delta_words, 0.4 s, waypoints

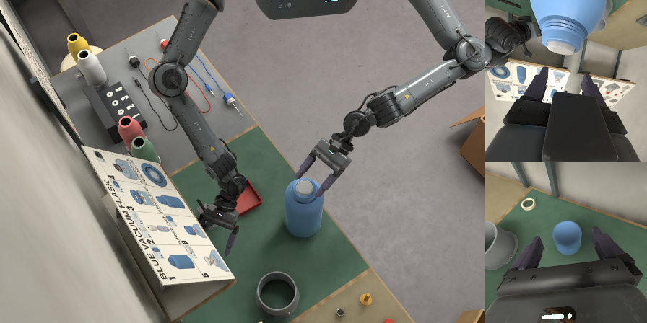R -228 1514 530, -35 57 -74, -92 -8 38, 94. L 72 1304 627, -64 51 -58, 68 1 -73, 67. Camera 1627, -8 88 47, 100 9 0

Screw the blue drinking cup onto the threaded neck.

R left 15 down 12 near 34 tipnear 9 cw 6 tipright 1 L right 1 up 2 near 3 cw 1
